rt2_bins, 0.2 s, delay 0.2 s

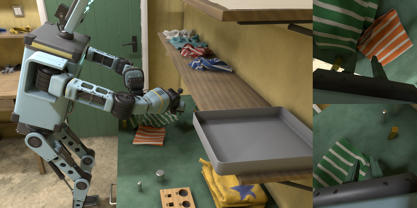R 660 -25 852, 26 56 -79, 91 -41 1, 29. L 432 -122 874, 4 -15 -99, 38 -91 15, 36. Base. Camera 407 -1305 1600, 9 88 -47, 99 -10 0

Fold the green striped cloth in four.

0 127 122 135 129 128 125 179 131 142 141 127 114 117 171 128 128 128
